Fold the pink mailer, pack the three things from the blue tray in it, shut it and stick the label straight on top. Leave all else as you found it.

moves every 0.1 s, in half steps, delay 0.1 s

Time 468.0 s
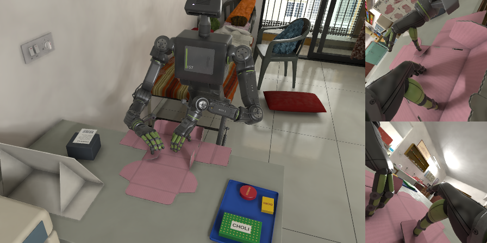C533 R480714518540570441540429442096t514484621i521605624m504606625r488607622l472605602e451707632 L507724548500600499576500565094t515507624i521398625m504399624r488398622l472400605e597699577

R500502500500500500500
Rt501499500 Lm500497502
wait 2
Rt501502502
Rm500496501
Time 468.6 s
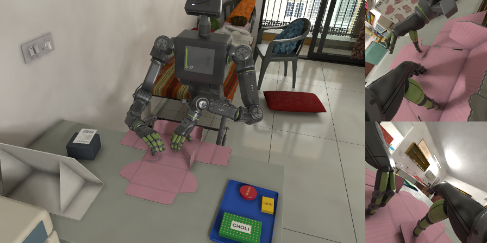C533 R480715518540570441540429442096t514484621i521605624m504606625r488607622l472605602e451707632 L507724548500600499576500565093t515507624i521399625m504399626r488398622l472400605e597699577

Ri498500500m500477498r500484501l500495503
Rt501503501i496500499m500450480r500456492l502471507 Lm500496501
Ri495500499m502446456r502438465l506442492
Rm502467457r503453448l507442462
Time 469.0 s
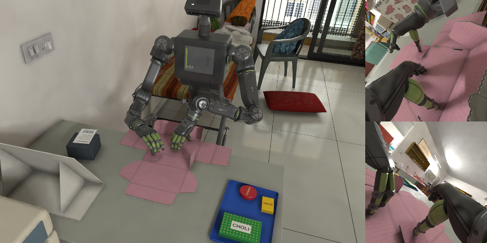C533 R480714518540571442540429442084t514486622i518604625m504566614r487573618l473584609e451707632 L507724548500600499576500566093t515507624i521399625m504399626r488398622l472400605e597699577

Ri498503499m502488474r502480459l504468454
Rt501502501r501497482l501493470
Rm500499495r500500496l500501488
Rr500500498l500501496
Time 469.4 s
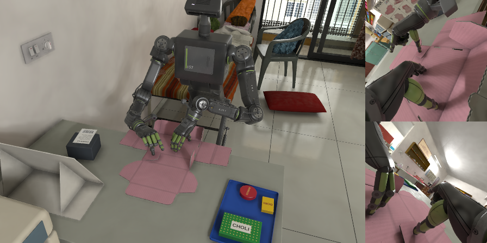C533 R480714518540571442540429442072t515487623i515605624m506544577r490539570l479538563e451707632 L507724548500600499576500566093t515507624i521399625m504399626r488398622l472400605e597699577

R496498501497500497500t501504501i500499500r500501496l500501497
R480474511489496491500t501513503i500490503m500500498r500500496l500500498
R461452521480494485500t500526504i500477505m500500497r500500497l501500497
R442458529479494486500t501533501i501470504m500500497r500500497 L503520503506498494500
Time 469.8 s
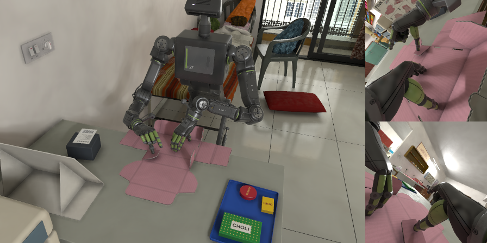C533 R478710520544566439538425447061t515496625i515599626m506544574r490540566l478539560e451708633 L507724548500600499576500565093t515507624i521399625m504399626r488398622l472400605e597699577

R438476529484492490500t500520500i500482502m500500497r500500497l501501497 Lm500496500
R461494517499480503500t501521497i501480499m500500497r500500497
R489504506514468517500t501517495i501483497
R502508499521464525500t501505498i501495498m500499500 L505520503507498496500
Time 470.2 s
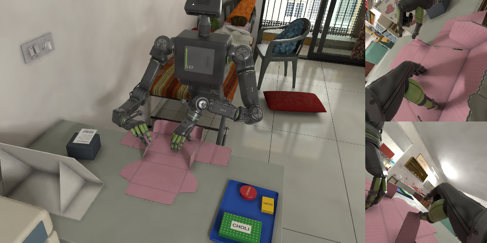C533 R468706525552561440542421456014t516527625i516569628m506544570r490540563l479540556e447707634 L507724548501600499575500566094t515507624i521399625m504398625r488398622l472400605e597699577

R502508499521464527500t499499500i499500498m500499503r500500502l500500502
R503508501523462526500t498481502i498517499m500499504l500499503
R503512503524462528500t499488502i499506499m500500502r500500502 Lm499497502
R505518503522464529500t500472501i499515499m500500502r500500502l500500502 Lm499498502
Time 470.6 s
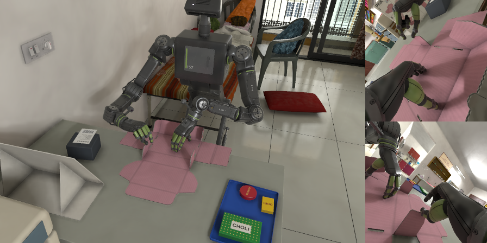C533 R469708526552579467568438460009t514533623i515572626m506543573r490540565l479539558e440694622 L507724549500600499575500567094t515507624i521399625m505397624r488398622l472400605e597699578

R505524503524466528500t502477502i500501500m500501502r500501501l500500501 L504520501505498496500
R503526503524474530500t503468502i500505500 L504520501
R501532504521482533500i500499500 Lm499499502
R500510500513490527500t501495500 L504520501
